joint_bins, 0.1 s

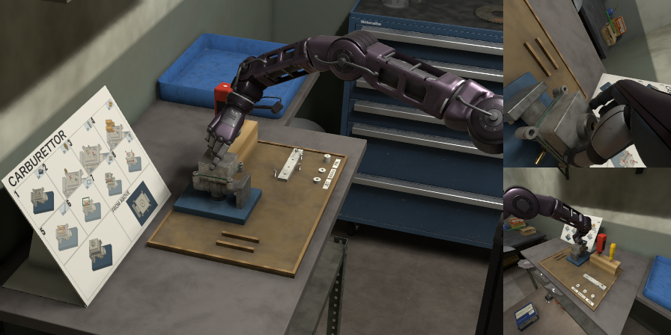R joints 42 111 -129 46 43 61 43, 52 -739 1035, 3 -35 -94, 100 9 0, 40, tips 13 5 105, 13 77 107, 6 37 53, -9 35 47, -18 35 43. Torso joints 752. Base. Camera 1495 -35 2002, -78 -34 -53, -40 91 1

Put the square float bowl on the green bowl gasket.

128 127 128 127 128 128 128 78 128 128 128 128 128 128 128 128 128 128 128 128 128 128 128 128 128 128 128
